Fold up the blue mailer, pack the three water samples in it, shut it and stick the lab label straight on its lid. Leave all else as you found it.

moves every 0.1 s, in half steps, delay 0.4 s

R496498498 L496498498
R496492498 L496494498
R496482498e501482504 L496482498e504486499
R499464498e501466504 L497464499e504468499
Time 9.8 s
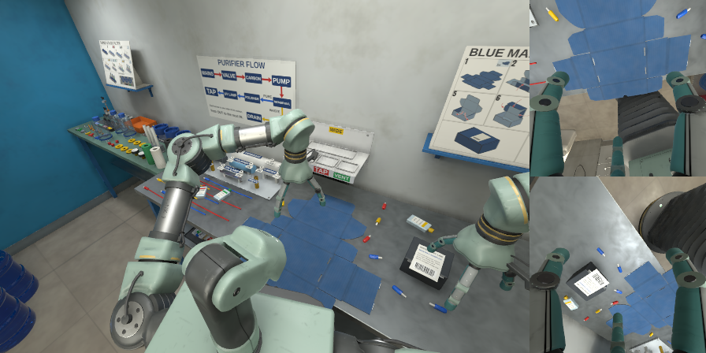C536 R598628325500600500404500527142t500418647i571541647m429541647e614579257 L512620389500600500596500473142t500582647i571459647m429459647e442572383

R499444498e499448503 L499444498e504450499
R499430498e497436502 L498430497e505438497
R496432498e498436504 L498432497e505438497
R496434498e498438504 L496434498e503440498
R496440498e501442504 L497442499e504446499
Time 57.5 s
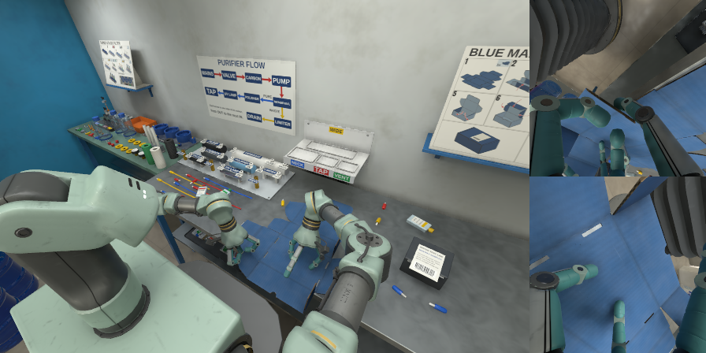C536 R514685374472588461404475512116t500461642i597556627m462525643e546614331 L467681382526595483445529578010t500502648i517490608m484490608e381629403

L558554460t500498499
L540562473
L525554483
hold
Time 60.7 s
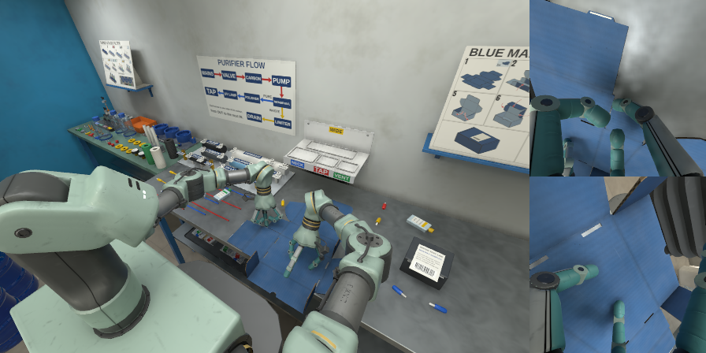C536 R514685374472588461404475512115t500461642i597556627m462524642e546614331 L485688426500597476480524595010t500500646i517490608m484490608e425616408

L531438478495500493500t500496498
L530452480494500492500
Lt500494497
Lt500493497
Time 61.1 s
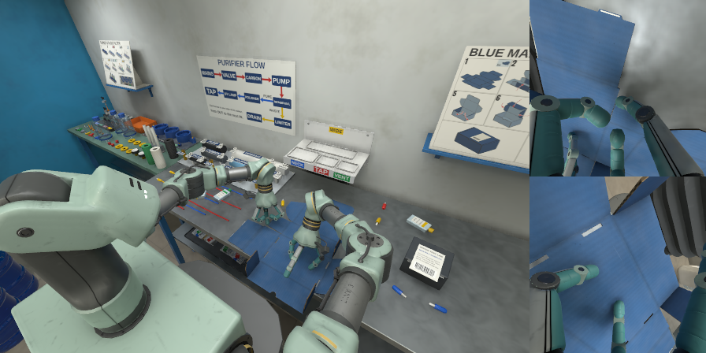C536 R514685374472588461404475513115t500462642i597556627m462524642e546614331 L487683425499597476481524595013t500505650i517490608m484490608e425614409

Lt500493497
Lt500494497
hold
hold
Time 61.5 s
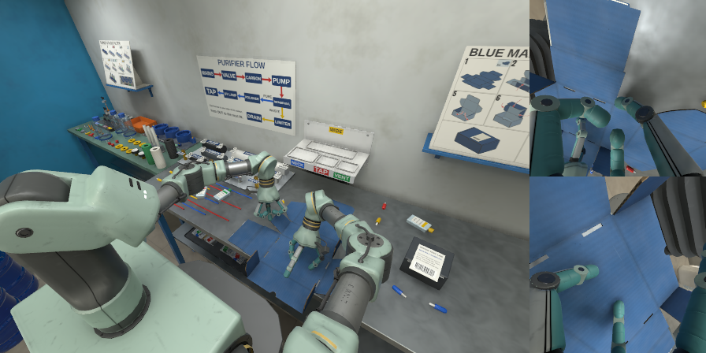C536 R514685374472588461404475513115t500462642i597556627m462524642e546614331 L490676423502596474481526595012t500503649i517490608m484490608e425610410

hold
L489500502499496498500t500498498
L476504514498488494500t500498499
L469528533500468490500t500499499
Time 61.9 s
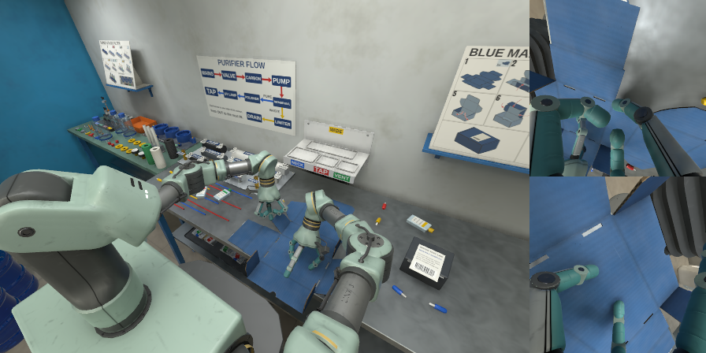C536 R514685374472588461404475513115t500462642i597556627m462524642e546614331 L491675423503596474482526595010t500499646i517490608m484490608e425610410

L471556546503450486500
L477572538506436484500t500502501
L486570522505434482500t500503502
L503546501504448485500
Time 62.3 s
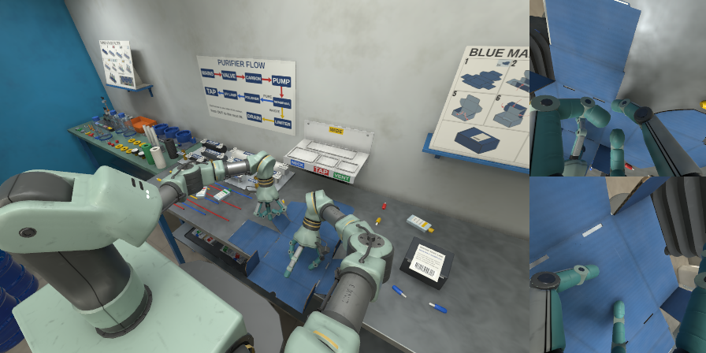C536 R514685374472588461404475513115t500462642i597556627m462525642e546614330 L489676424505596473479527594011t500497645i516490608m484490608e424610410

L521522485
L536500475
L543486470
L544464469
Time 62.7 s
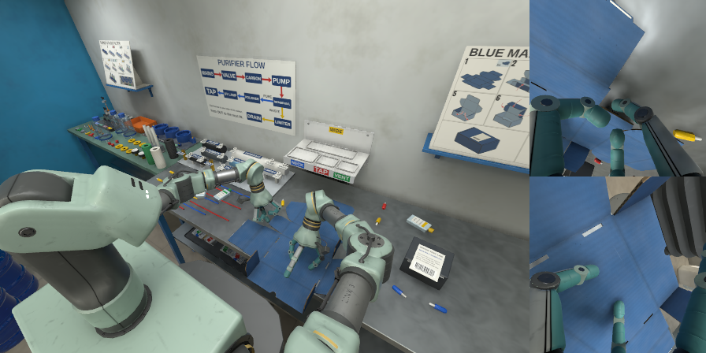C536 R514685374472588461404475513115t500462642i597556627m462525642e546614330 L486686430521596479453528584010t500499646i517490608m484490608e414619409

L547442465
L555434460
L566444452
L576468445t500499499
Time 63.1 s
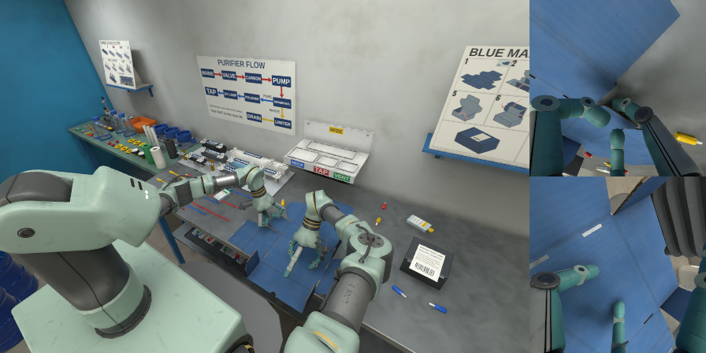C536 R514685374472588461404475513115t500462642i597556627m462525642e546614330 L491687427525595482446529579010t500500647i517490608m484490608e412623408

L582496443
L575524446t500497498
L566546455
L547558465
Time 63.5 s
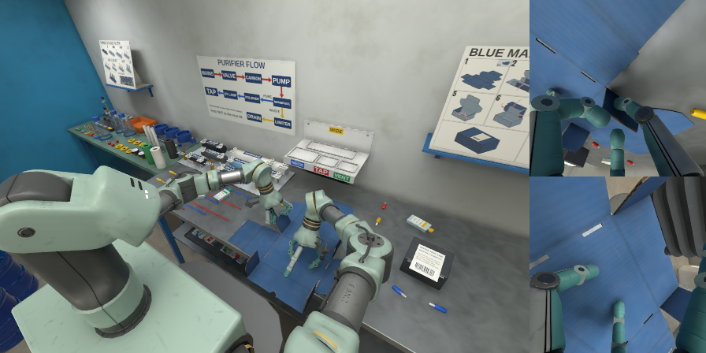C536 R514685374472588461404475513115t500462642i597556627m462524642e546614331 L500678421525595482446529579010t500502648i516490608m484490608e417620409

L530558477
L515542487
L507516495
L503468493t500503502
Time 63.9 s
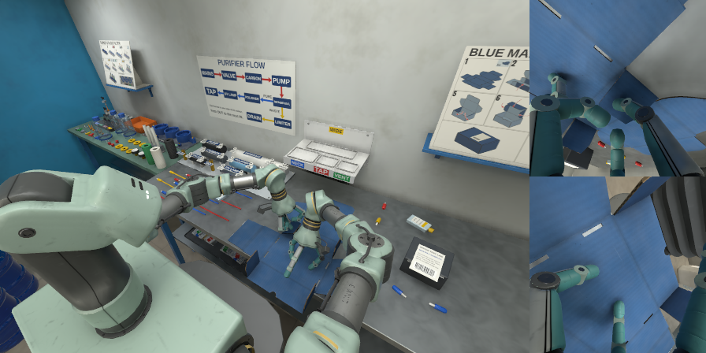C536 R514685374472588461404475513115t500462642i597556627m462525642e546614331 L510680414525595482446529579009t500500647i516490608m484490608e427621406

L498416494
L478378500502500503500t500504503
L450370508505500507500t500504503
L408406510508500512500t500502502
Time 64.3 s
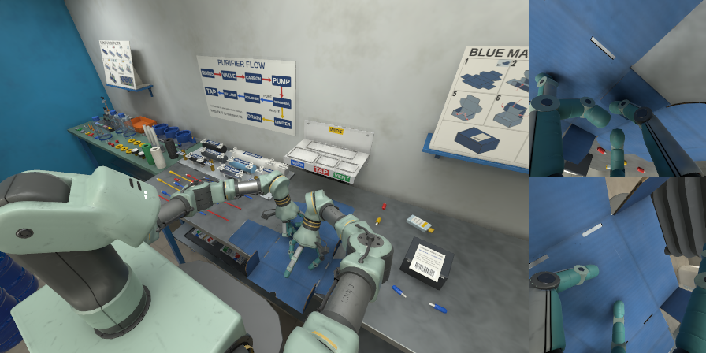C536 R514685374472588461404475513115t500462642i597556627m462524642e546614331 L514686412526595483446529579013t500495643i516490608m484490608e431624404

L373448513510502515500
L349486517510508518500t500499499
L341510522505516518500
L342530531500530517500
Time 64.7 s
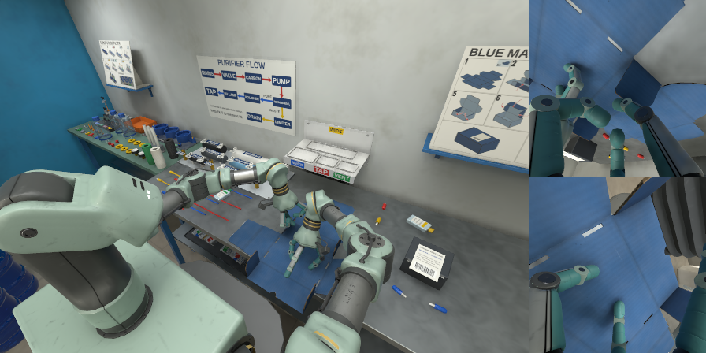C536 R514685374472588461404475512115t500462642i597556627m462525642e546614331 L510670412524596484446527580010t500500647i517490608m484490608e428616407

L345544539493540515500
L347554542489548512500
L351560544487550509500
L365572540486546507500
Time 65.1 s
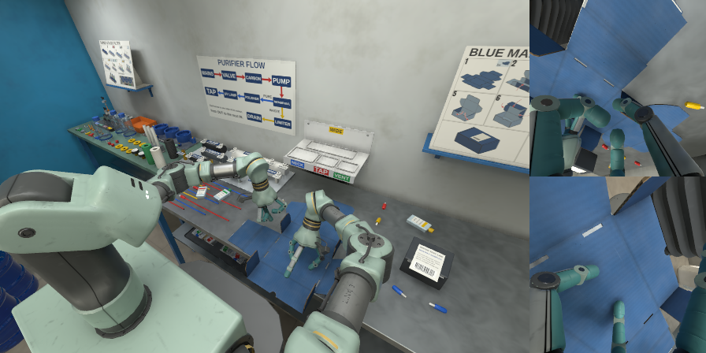C536 R514685374472588461404475513115t500462642i597556627m462525642e546614330 L488667415515598488448518583010t500500647i517490608m484490608e411610412

L385584533487540506500
L423578519491528504500
L460562508
L489538498
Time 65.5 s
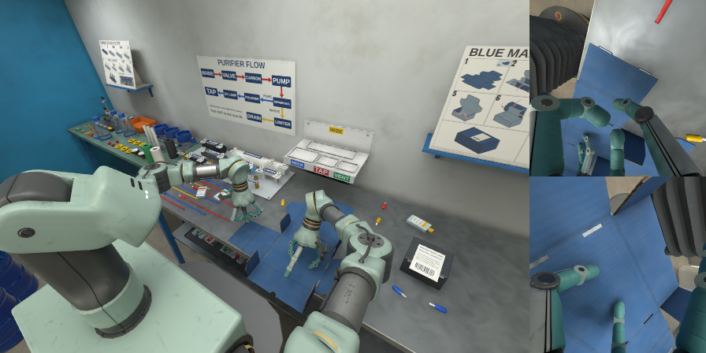C536 R514685374472588461404475513115t500462642i597556627m462525642e546614330 L464676421505598480468520593010t500500646i517490608m484490608e395609412

L507518493
L520504486
L527502479t500503502
L524500481
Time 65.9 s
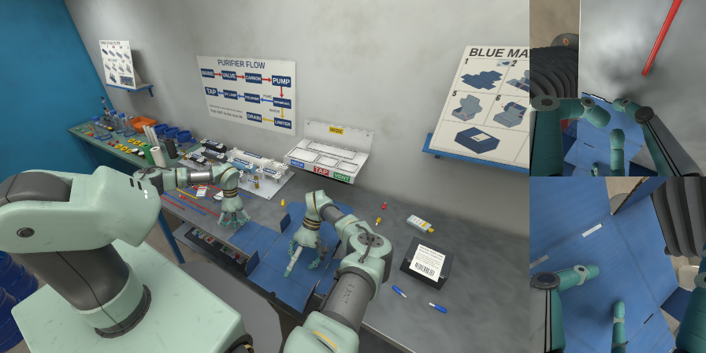C536 R514685374472588461404475513115t500462642i597556627m462525642e546614330 L451687424500597475482525595010t500500646i517490608m484490608e389612410

L519498485t500504503
L518490488t500503502
L518478488t500503502
L521462488
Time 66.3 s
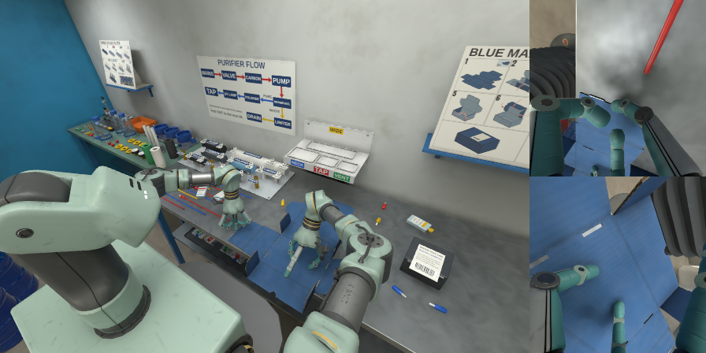C536 R514685374472588461404475513115t500462642i597556627m462524642e546614331 L453688423499597475482524595011t500498645i517490608m484490608e390614410

L525446487t500499500
L531434486497500492500t500496498
L535432481494500487500
L543438475490500482500t500493497
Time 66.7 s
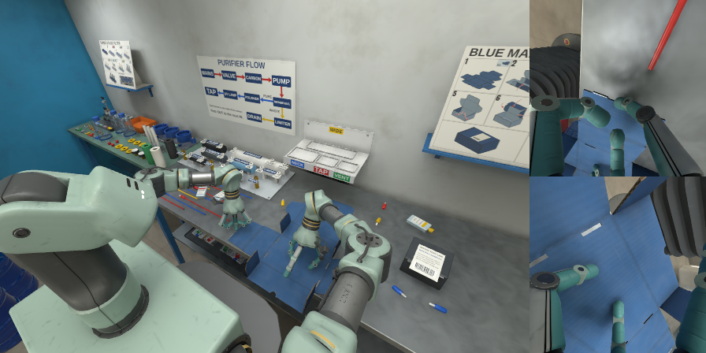C536 R514685374472588461404475513115t500461642i597556627m462523642e546614331 L453687422499597475482524595012t500504649i517490608m484490608e391613411

L546448471490500482500t500492497
L541466474491500487500t500491496
L530482480t500491495
Lt500493496
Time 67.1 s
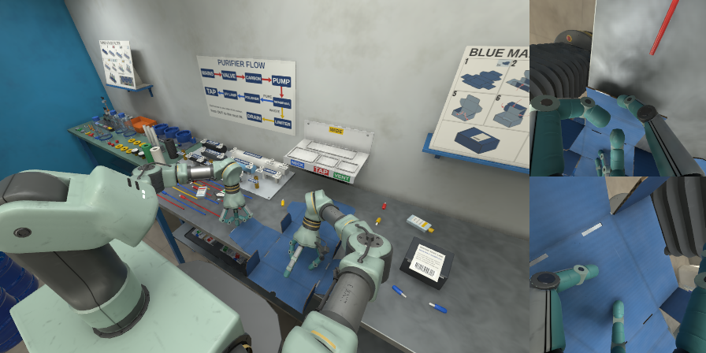C536 R514685374472588461404475513115t500461642i597556627m462523642e546614330 L456677421501596474482526595014t500507650i516490608m484490608e391609411

hold
Lt500498500
Lt500500501
L501500497t500502502
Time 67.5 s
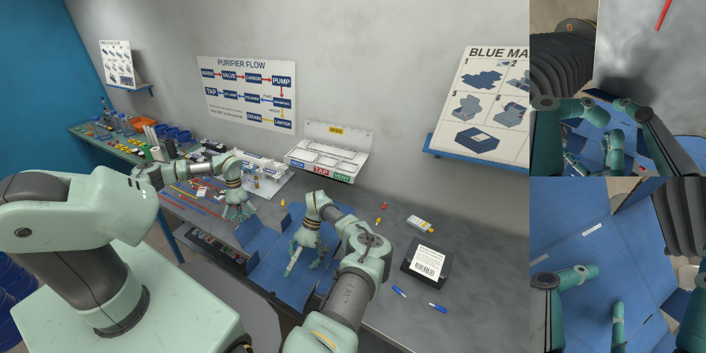C536 R514685374472588461404475513115t500462642i597556627m462524642e546614330 L461671418507595470483530594010t500498646i517490608m484490608e391608412

L490496510502496503500
L474496523506492505500t500502501
L466514531508482504500t500503501
L461540532507474500500t500503501
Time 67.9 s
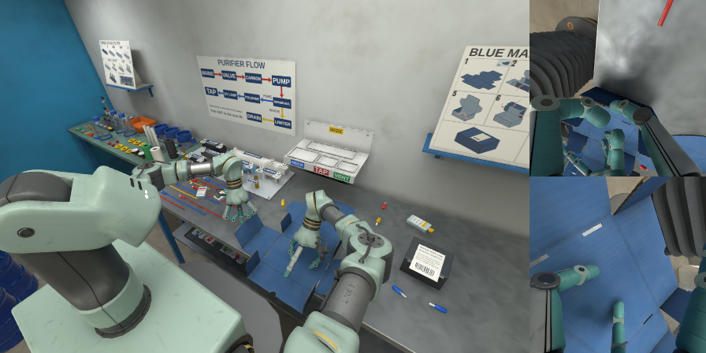C536 R514685374472588461404475513115t500462642i597556627m462524642e546614330 L461672417508595470484531594012t500495644i517490608m484490608e391608412

L463564528505466497500
L464574525504462492500
L471572518504452488500
L481564508506444484500
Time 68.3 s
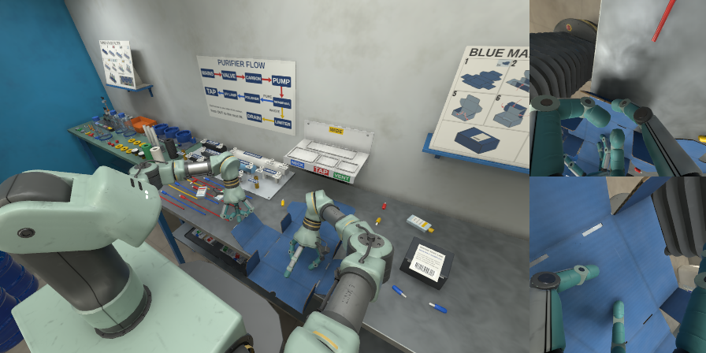C536 R514685374472588461404475513115t500462642i597556627m462524642e546614330 L458673421508596472478529593010t500499646i516490608m484490608e389608411

L503544493505454487500
L521522481
L537504472504488499500
L545492467503496505500
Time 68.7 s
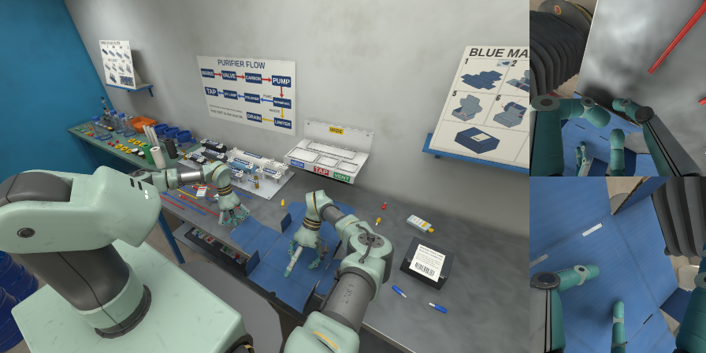C536 R514685374472588461404475513115t500462642i597556627m462524642e546614330 L453682424515596476463528589009t500500647i516490608m484490608e381614408

L548468467
L553444464502500503500i499498502
L561430455i497494503
L571428448i497493503
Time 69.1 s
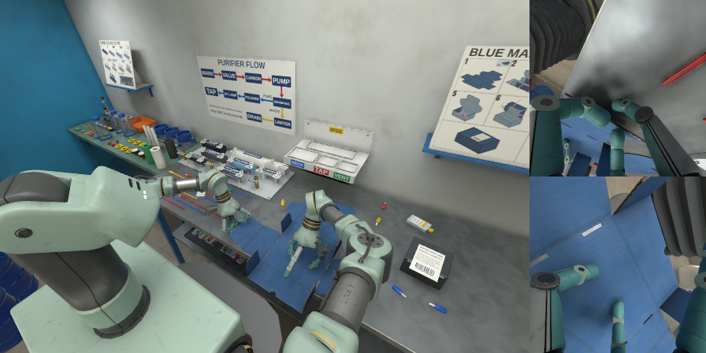C536 R514685374472588461404475513115t500462642i597556627m462524642e546614330 L455688423524596483447528580010t500499646i517492607m484490608e377619406

L575424446505498507500i496492503
L575420446507498510500i497494503
L576420445i498496503
L581426442506500505500
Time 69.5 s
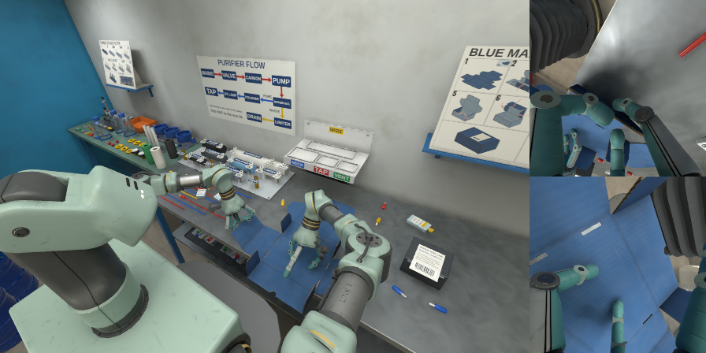C536 R514685374472588461404475513114t500462642i597556627m462522642e546614331 L461679418523596483447527581010t500500646i519495606m484490608e381616408

L589442436i501502500
L596456431i501503498
L599474429t500498499i501503498
L592480432
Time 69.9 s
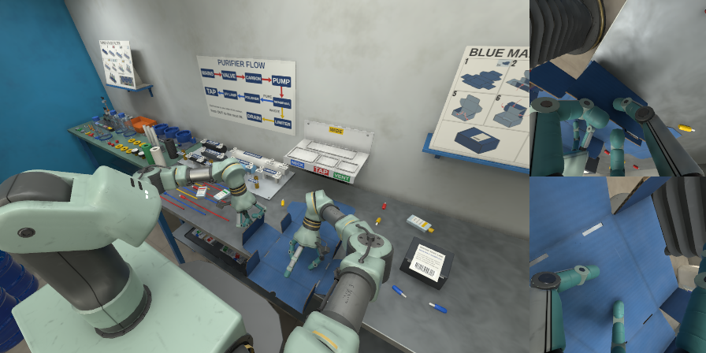C536 R514685374472588461404475513114t500463642i597556627m462524642e546614330 L473668410519597486446522581010t500501647i515488609m484490608e390612411

L555456460t500498499
L509420492
L466396521
L436392537500500500500
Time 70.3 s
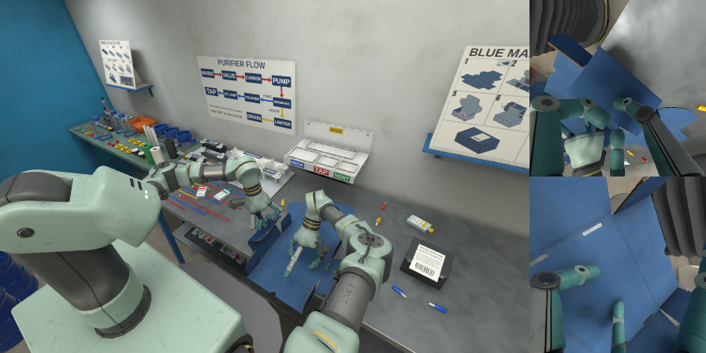C536 R514685374472588461404475513114t500463642i597556627m462523642e546614331 L487661400518598487446521581010t500501647i516490608m484490608e405609412

L411416547501500502500
L391446553503500505500
L376472556505500507500t500501500
L377486554503500508500
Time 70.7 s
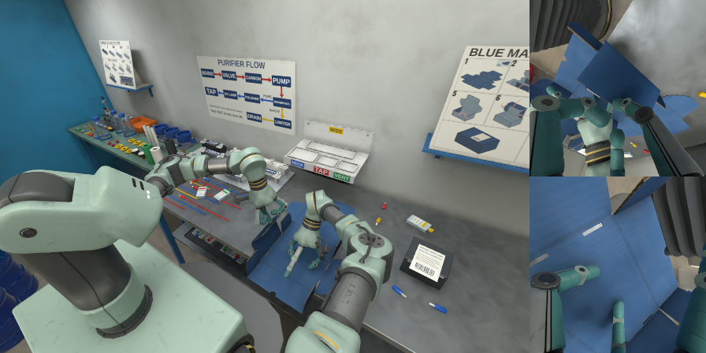C536 R514685374472588461404474513114t500463642i597556627m462524642e546614331 L489650398518598488446520581010t500500646i516490608m484490608e411604413

L406494540
hold
hold
L497498502501500502500
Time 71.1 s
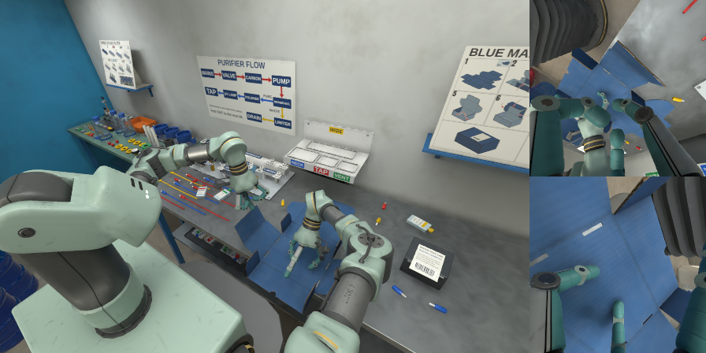C536 R514685374472588461404475513114t500463642i597556627m462523642e546614330 L473641407516598489445518582010t500500646i516490608m484490608e396596414

L500498500
hold
Lt500500501i500500501m499500501
Lt500512505i503498511m496499511
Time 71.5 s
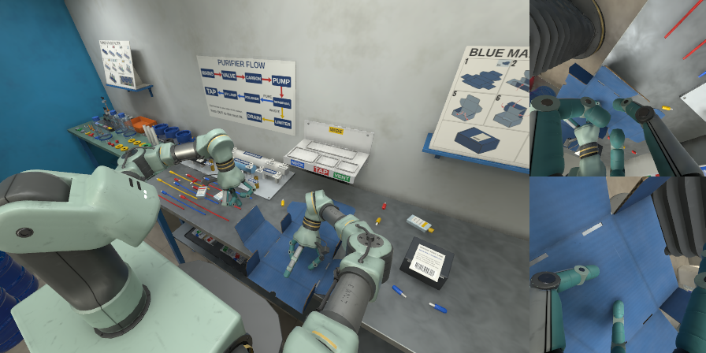C536 R514685374472588461404475513114t500462642i597556627m462523642e546614330 L464641411515598489445517582009t500500646i516490608m484490608e386595412

Lt500532509i517490531m482490531
Lt500561505i540477538m460477538
Lt500567497i549472527m451472527
Lt500549493i537479511m464479511
Lt500527492i518490500
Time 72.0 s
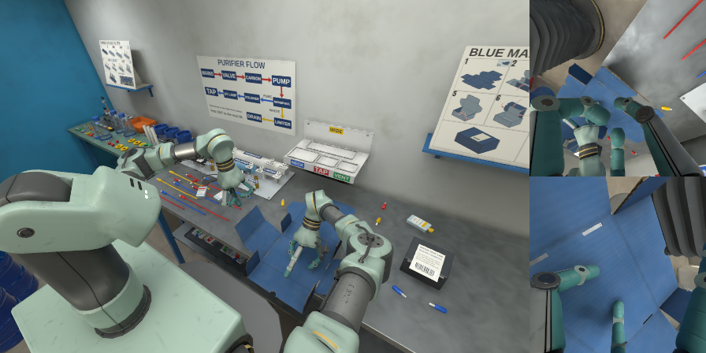C536 R514685374472588461404475513114t500462642i597556627m462523642e546614331 L463641411514598490445516582015t500506649i518490614m482490614e386595412

Li508495498m492495498
hold
Lt500497500i507496497m500500499
Lt500489503i516491491m512507504
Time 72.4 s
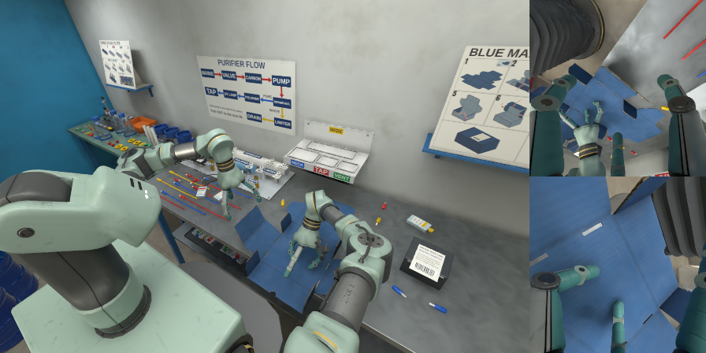C536 R514685374472588461404475513114t500462642i597556627m462523642e546614331 L463641411514598490445516582135t500575650i566462648m434462648e386595412

Lt500476506i515491491m516510505
Lt500477505i515492490m516510504
Lt500483503i513493489m517510503
Lt500490500i512494489m514508501
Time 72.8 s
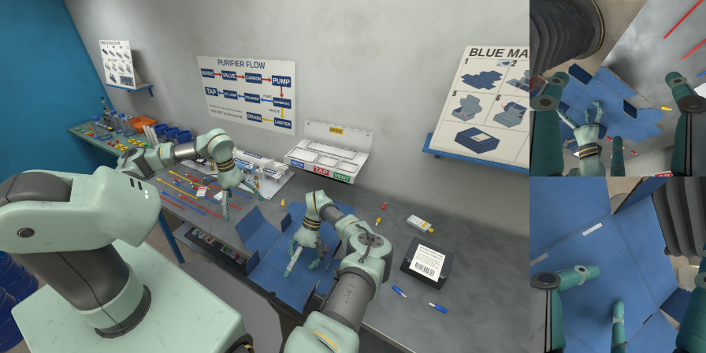C536 R514685374472588461404475513114t500462642i597556627m462523642e546614331 L463641411514598490445516582142t500580647i572458646m431460647e386595412

Lt500494500i510494491m512507501
Lt500494499m509505499
Lt500494499m507503499
Lt500494498m505503498
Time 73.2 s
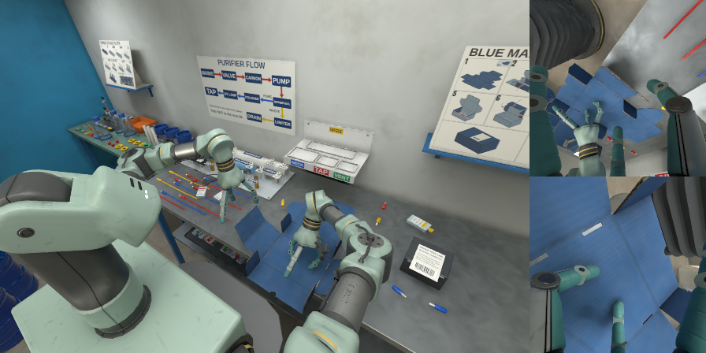C536 R514685374472588461404475513114t500462642i597556627m462523642e546614331 L463641411514598490445516582130t500556652i588449636m448470651e386595412

Lt500494498m505503498
Lt500494498m505503498
Lt500493498m505503498
Lt500493498m505502498
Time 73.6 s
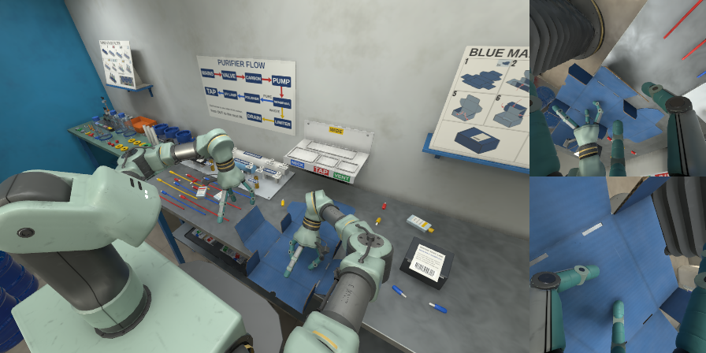C536 R514685374472588461404475513114t500462642i597556627m462523642e546614331 L463641411514598490445516582121t500547652i598443627m461478651e386595412

Lt500493498m504502498
Lt500494498m503501498
Lt500497499
L503498498t500499499
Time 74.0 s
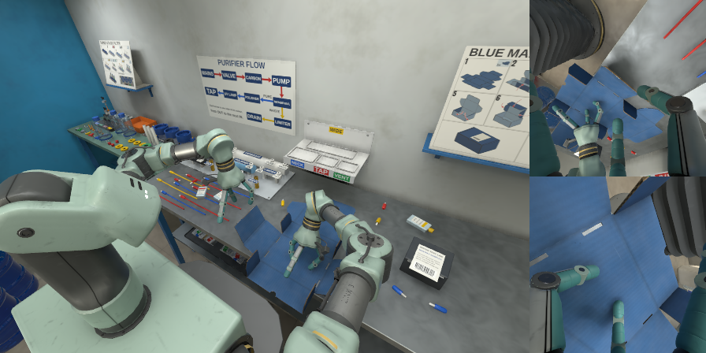C536 R514685374472588461404475513114t500462642i597556627m462523642e546614331 L463641411514598490445516582111t500539649i598443627m467481649e386595412

L504498499t500501500
hold
hold
hold
hold
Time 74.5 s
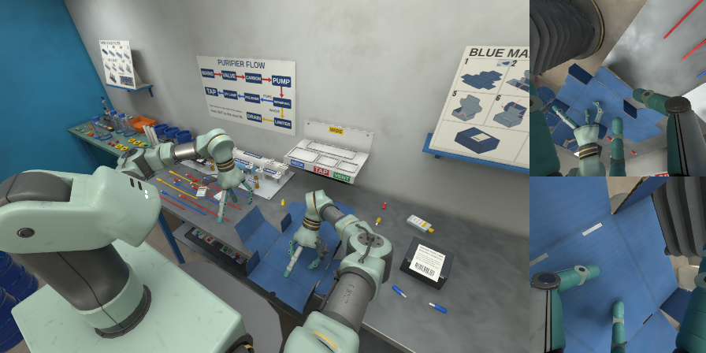C536 R514685374472588461404475513114t500462642i597556627m462523642e546614331 L463641411514598490445516582104t500533647i598443627m471483647e386595412

L505512451505502507500
L510526401509504513500
L513540360514506520500
L515546346516506520500
L520552345514504517500
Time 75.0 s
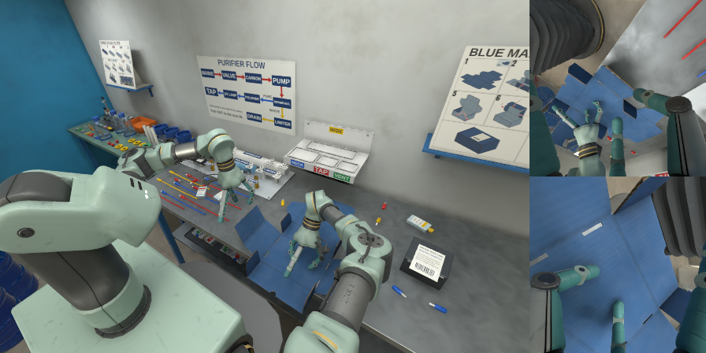C536 R514685374472588461404475513114t500462642i597556627m462523642e546614331 L464641411514598490445516582105t500534647i598443627m471483647e386595412

L523562353509504513500
L524584376
L521600403
L516582438
